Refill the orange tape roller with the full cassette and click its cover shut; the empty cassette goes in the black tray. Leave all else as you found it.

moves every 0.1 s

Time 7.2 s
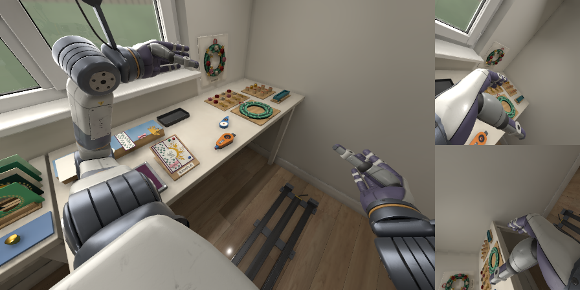C542 R578561309482493598591538519096t515488623i521606624m504606625r487607622l472604602e603610212 L480523361592520533533507406096t515512623i521394624m504394625r487393622l472396602e403589324 E545543

hold
R500498500 L500498500
R500494500e500494500 L500494500e500494500
R500488500e500488499 L500488500e500488499
R500482500e500481499 L500482500e500483499
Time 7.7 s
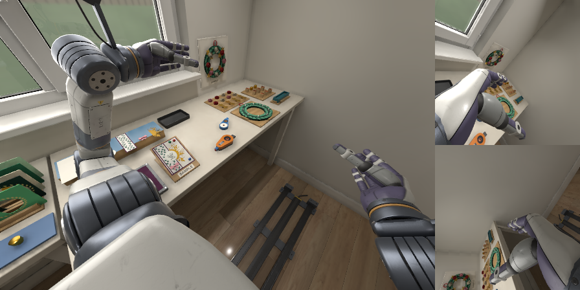C542 R578561309482493598591538519096t515488623i521606624m504606625r487607622l472604602e604611212 L480523361592520533533507406096t515512623i521394624m504394625r487393622l472396602e403589325 E545543

R500478500e500478501 L500478500e500478501
R500472500e501475504 L500473500e500472503
R500473500e500476504 L500474500e500473503
R500477500e500478501 L500476500e500476501
R500480500e500479499 L500479500e500479500
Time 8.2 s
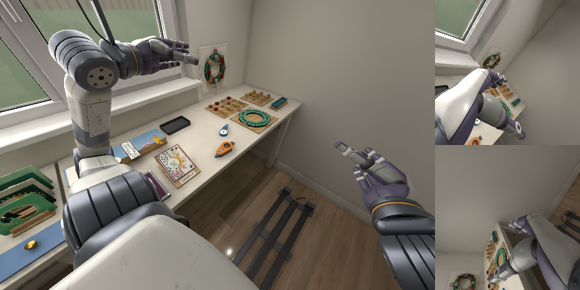C542 R578559309482493598591538519096t515488623i521606624m504606625r487607622l472604602e604610213 L480521361592520533533507406096t515512623i521394624m504394625r487393622l472396602e403588326 E545543

R500479500e500479500 L500478500e500479500
R500480500e500479499 L500480500e500480499
R500479500e500479499 L500480500e500480499
R500479500e500479499 L500479500e500479499
R500478500e500479500 L500478500e500478500
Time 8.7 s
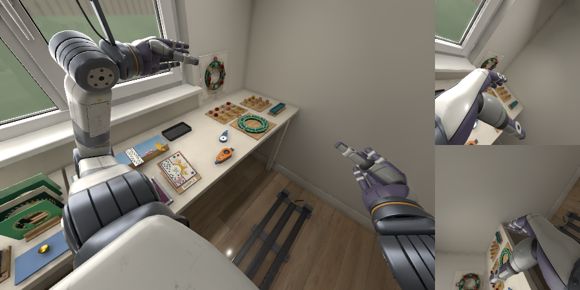C542 R578560309482493598591538519096t515488623i521606624m504606625r487607622l472604602e604610213 L480521361592520533533507406096t515512623i521394624m504394625r487393622l472396602e403588325 E545543

R500479500e500479500 L500479500e500479500
R500478500e500479500 L500478500e500478500
R500479500e500479499 L500479500e500479500
R500479500e500478500 L500479500e500479500
R500479500e500479500 L500479500e500480500
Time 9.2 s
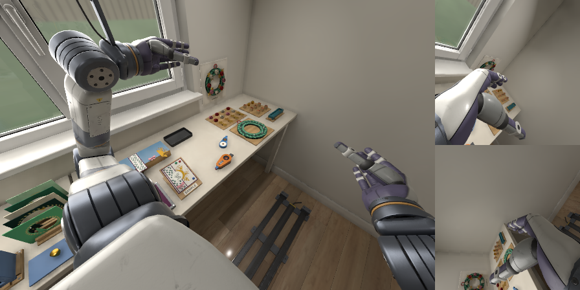C542 R578560309482493598591538519096t515488623i521606624m504606625r487607622l472604602e604610213 L480521361592520533533507406096t515512623i521394624m504394625r487393622l472396602e403588325 E545543

R500480500e500479499 L500480500e500480499
R500484500e499481495 L500484500e500485497
R500490500e499487495 L500490500e501490496
L500496500
hold
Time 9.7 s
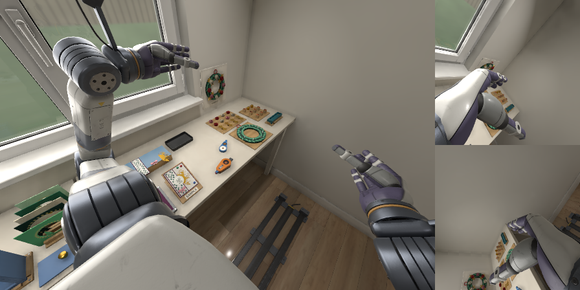C542 R578562309482493598591538519096t515488623i521606624m504606625r487607622l472604602e603610212 L480523361592520533533507406096t515512623i521394624m504394625r487393622l472396602e404589324 E545543

hold
hold
hold
hold
B502500503
B504500507
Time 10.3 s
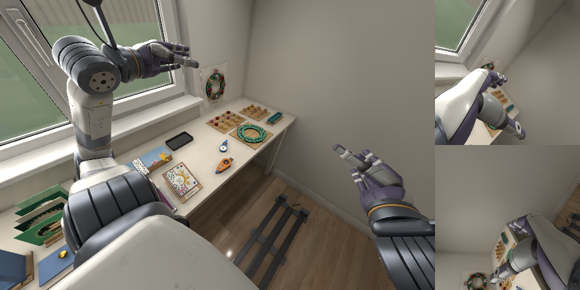C542 R578561309482493598591538519096t515488623i521606624m504606625r487607622l472604602e603610212 L480523361592520533533507406096t515512623i521394624m504394625r487393622l472396602e404589325 E545543

B507500512
B510500517
B514500523
B517499528
B519499532
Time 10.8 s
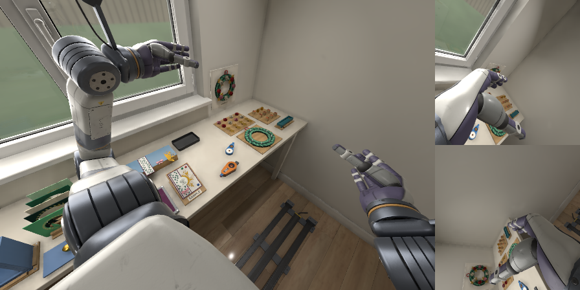C542 R578561309482493598591538519096t515488623i521606624m504606625r487607622l472604602e603610210 L480523361592520533533507406096t515512623i521394624m504394625r487393622l472396602e404589325 E545543

R501500500 L501500500 B522499536
B526497540
B529496545
B532495549
B535493552
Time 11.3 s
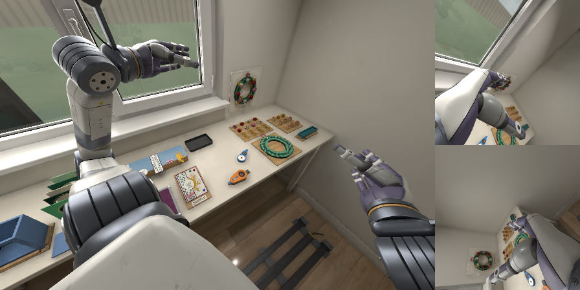C542 R578561309482493598591538519096t515488623i521606624m504606625r487607622l472604602e602610209 L480523361592520533533507406096t515512623i521394624m504394625r487393622l472396602e404589325 E545543

B539491556
B542488561
B544485564
B546482567
B548479569
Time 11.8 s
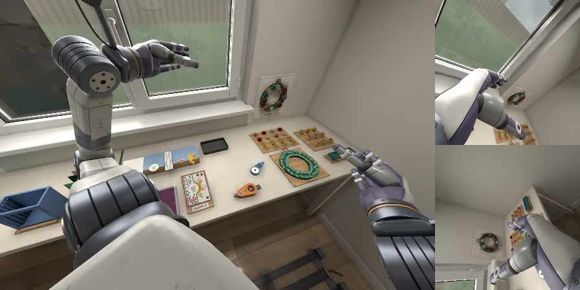C542 R578561309482493598591538519096t515488623i521606624m504606625r487607622l472604602e600610208 L480523361592520533533507406096t515512623i521394624m504394625r487393622l472396602e404589326 E545543

B550475573
B550471576
B551467579
B550462580
B549458582
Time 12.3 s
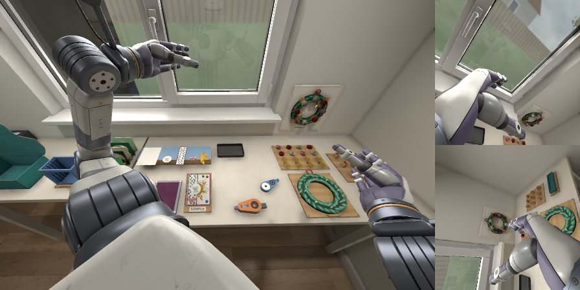C542 R578561309482493598591538519096t515488623i521606624m504606625r487607622l472604602e600610208 L480523361592520533533507406096t515512623i521394624m504394625r487393622l472396602e403589327 E545543

B547456583
B544453583
B540450584
B537447586
B533446586
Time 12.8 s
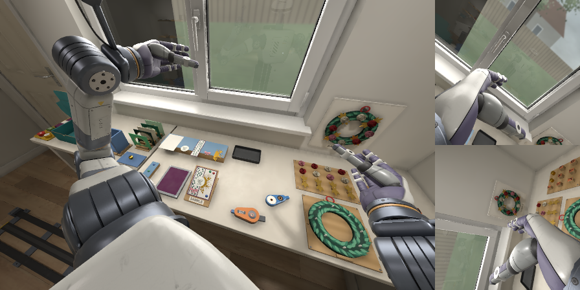C542 R578561309482493598591538519096t515488623i521606624m504606625r487607622l472604602e600610209 L480523361592520533533507406096t515512623i521394624m504394625r487393622l472396602e404589328 E545543

B529446585
B524446585
B519446586
B515448584
B512450583
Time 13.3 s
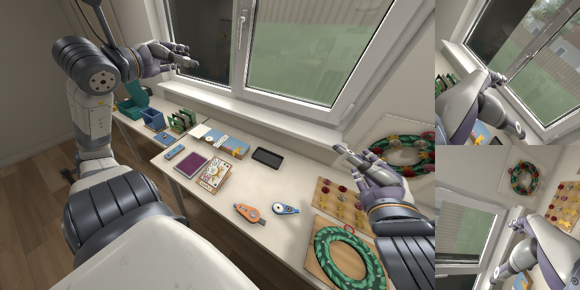C542 R578561309482493598591538519096t515488623i521606624m504606625r487607622l472604602e601610210 L480523361592520533533507406096t515512623i521394624m504394625r487393622l472396602e405589329 E545543

B508453582
B504456581
B501460579
B499464577
B497468574
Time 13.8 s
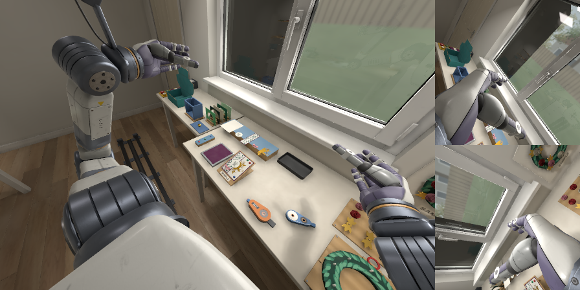C542 R578561309482493598591538519096t515488623i521606624m504606625r487607622l472604602e602610210 L480523361592520533533507406096t515512623i521394624m504394625r487393622l472396602e405589329 E545543

B495472571
B495476568
B495479566
B494483562
B494486559
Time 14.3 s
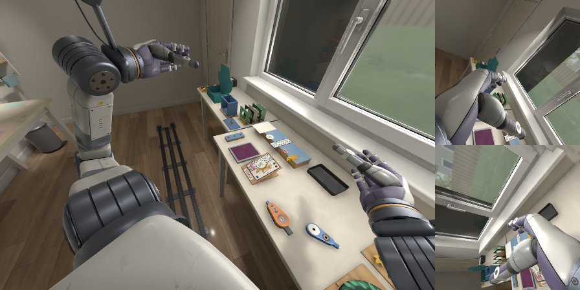C542 R578561309482493598591538519096t515488623i521606624m504606625r487607622l472604602e603610210 L480523361592520533533507406096t515512623i521394624m504394625r487393622l472396602e405589327 E545543

B495488556
B496491552
B497493547
B497495543
B497496539
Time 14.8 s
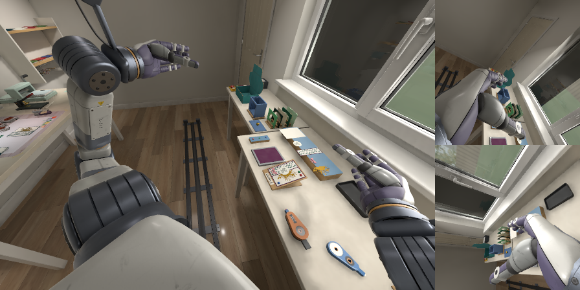C542 R578561309482493598591538519096t515488623i521606624m504606625r487607622l472604602e603610210 L480523361592520533533507406096t515512623i521394624m504394625r487393622l472396602e405589326 E545543

B498497535
B499498529
B499499524
B499500520
B500500516
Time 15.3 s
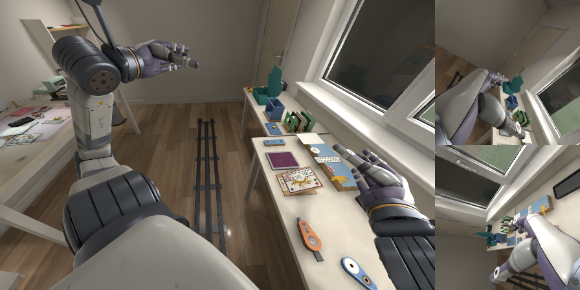C542 R578561309482493598591538519096t515488623i521606624m504606625r487607622l472604602e603610211 L480523361592520533533507406096t515512623i521394624m504394625r487393622l472396602e404589325 E545543

B500500511
B500500505
hold
hold
hold
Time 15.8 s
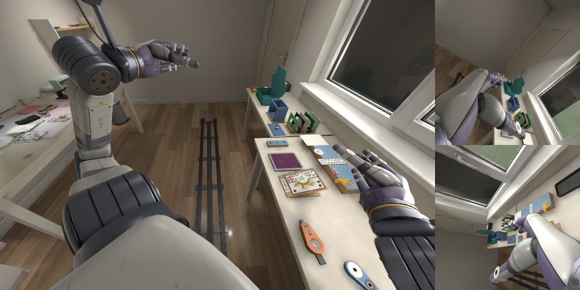C542 R578561309482493598591538519096t515488623i521606624m504606625r487607622l472604602e603610212 L480523361592520533533507406096t515512623i521394624m504394625r487393622l472396602e403589324 E545543

hold
E493500
E474501
E444503
E411504
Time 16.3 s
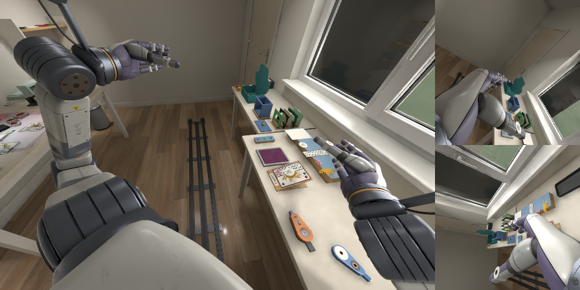C543 R566561320468493595587538532096t515488623i521606624m504606625r487607622l472604602e605610227 L461523357587520546546507411096t515512623i521394624m504394625r487393622l472396602e391588310 E537543

E383505
E363506
E352507
E351507
E362507
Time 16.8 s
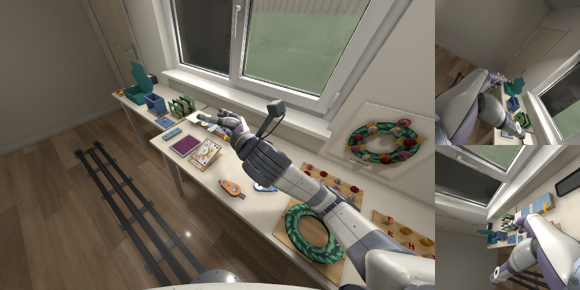C545 R486560342412493548542538583096t515488623i521606624m504606625r487607622l472604602e578609301 L384522298532520593594507466096t515512623i521394624m504394625r487393622l472396602e365588216 E494545

E382506
E411504
E446502
hold
hold
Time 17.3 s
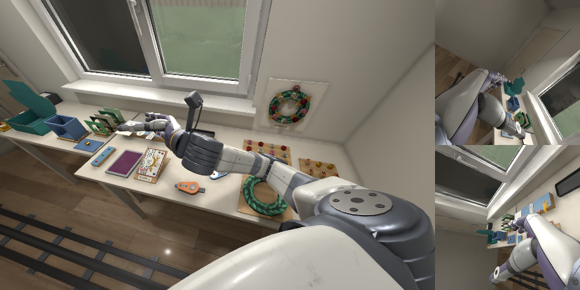C546 R445560329401493511508538592096t515488623i521606624m504606625r487607622l472604602e545609326 L367522250495520598600507504096t515512623i521394624m504394625r487393622l472396602e380587166 E472546

hold
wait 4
Lr500501500
Li501500500m501500500r500518501l500505503
Li502500500r501547490l503533506
Li502500500m502500500r502562461l507560489
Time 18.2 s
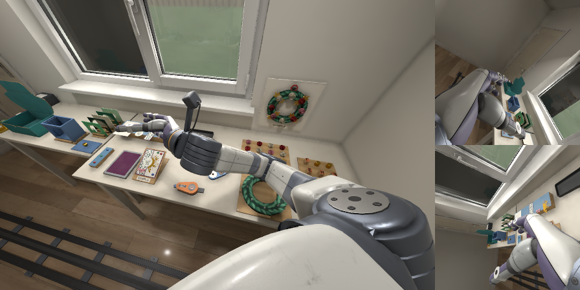C546 R444560329401493510507538592096t515488623i521606624m504606625r487607622l472604602e545609326 L367522249494520598600507505096t515512623i523395624m505394625r488430617l474419609e380587166 E472546

Lr502543450l507556460
Lr501516459l502528455
Lr501502481
Ll500498490
Lr500500498l501500496
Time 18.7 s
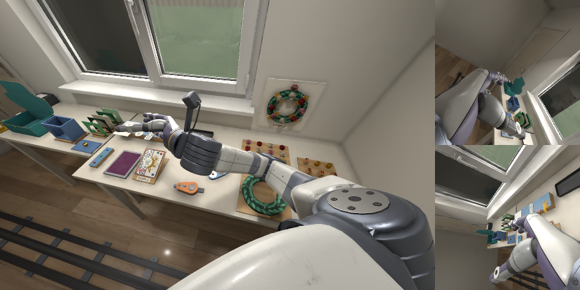C546 R444560329401493510507538592096t515488623i521606624m504606625r487607622l472604602e545609326 L367522249494520598600507505096t515512623i523394624m506394625r490460567l478461562e380587166 E472546

Rr500499500 Lr500500499
Ri501500500m501500500r500482501l500495503
Ri502500500r501452490l503467506
Ri502500500m502500500r502438461l507440489
Rr502458450l507444460
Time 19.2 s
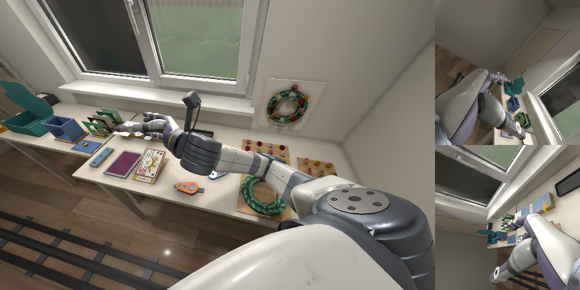C546 R444560329401493510507538592096t515488623i523605624m506606625r489546597l477553601e545609326 L367522249494520598600507505096t515512623i523394624m506394625r490460566l479461560e380587166 E472546

Rr501484463l502472455
Rr501498481l500497472
hold
Rt500504501i500494501m500495500r500500495l501500496
R502500501497501497500t500512501i500485501m500488500e492502498
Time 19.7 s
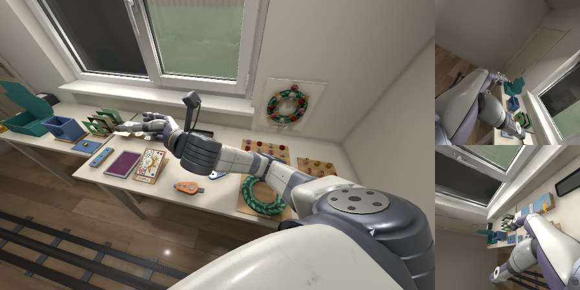C546 R444560329401494511507538592096t515490624i523601625m506603625r490540566l478539561e545609326 L367522249494520598600507505096t515512623i523394624m506394625r490460566l479461560e380587166 E472546

R504500502494501493500t500512501i501486501m500488500e484503497
R509501504489500487500t500511500i501496500m500489500e482495503
R514503507485499483500t500505500i500497500m500495500e486485511
R522506509483495481500t500504500i500498500m500499500e501480517
R528510511484490482500t500513500i499492500m500494500r500501498l500500498e519481516
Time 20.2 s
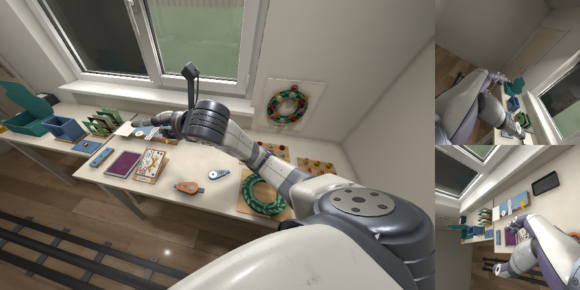C546 R452563332402521505516555582071t515504624i524589626m506591625r490540566l479539560e539605329 L367522249494520598600507505096t515512623i523394624m506394625r490460566l479461560e381588166 E472546

R536516515485485483500t500504500i500499500m500498500r500501500l500500499e540489510
R541523518487480485500t500498500r500500501e557494502
R543532518492477488500e566502489
R542540518497476491500t500496500e565508479
R538547518503477493500e559511472
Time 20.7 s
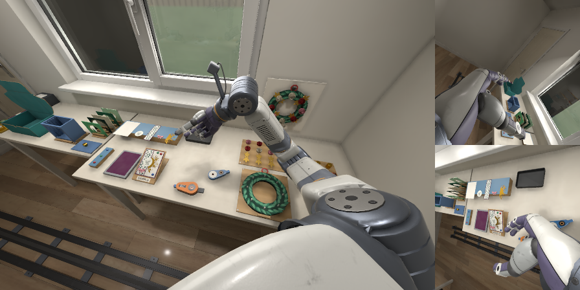C546 R473579340415541466501565576069t515505624i524589626m506589625r490540566l478539559e567603327 L367522249494520598600507505096t515512623i523394624m506394625r490460566l479461560e380587166 E472546

R533551518508480494500e550510470
R526554517512483494500
R522557516515485493500
R518558514518487491500
R515559512520489488500
